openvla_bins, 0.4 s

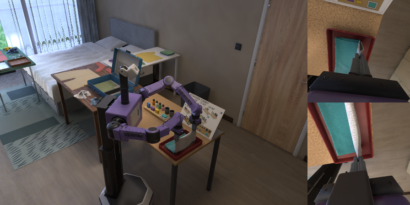R 183 296 1918, -1 86 51, 65 39 -65, 4. L 343 228 2034, -1 86 51, 65 39 -65, 4. Base. Camera 2207, 1 -86 -51

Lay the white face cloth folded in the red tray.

116 132 146 126 130 127 0 115 132 146 126 128 126 0 128 128 128
